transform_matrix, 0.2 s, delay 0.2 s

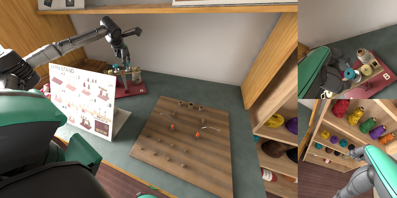R 352 -371 435, 0 1 -100, 100 0 0, 96, tips 15 -12 123, 21 106 124, 4 106 125, -13 107 122, -28 104 102. L 517 538 219, 2 0 -100, -74 -67 -1, 13, tips 4 -28 124, 26 -67 125, 7 -45 70, -10 -42 61, -22 -41 56. Base. Head 37 38. Camera 111 52 510, 56 48 -68, 60 -79 -6
right matrix: 0.002 1.000 -0.001 0.352 1.000 -0.002 0.005 -0.371 0.005 -0.001 -1.000 0.435; gripper: 0.096; thumb: 0.015 -0.012 0.123; index: 0.021 0.106 0.124; middle: 0.004 0.106 0.125; ring: -0.013 0.107 0.122; little: -0.028 0.104 0.102
left matrix: 0.675 -0.738 0.017 0.517 -0.738 -0.675 -0.004 0.538 0.014 -0.010 -1.000 0.219; gripper: 0.013; thumb: 0.004 -0.028 0.124; index: 0.026 -0.067 0.125; middle: 0.007 -0.045 0.070; ring: -0.010 -0.042 0.061; little: -0.022 -0.041 0.056
base: 0.000 0.000 0.000
head: 0.653 0.668

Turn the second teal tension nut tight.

left matrix: 0.674 -0.738 0.018 0.517 -0.738 -0.675 -0.004 0.538 0.015 -0.011 -1.000 0.220; gripper: 0.000; thumb: 0.017 -0.038 0.122; index: 0.016 -0.056 0.123; little: -0.021 -0.041 0.055
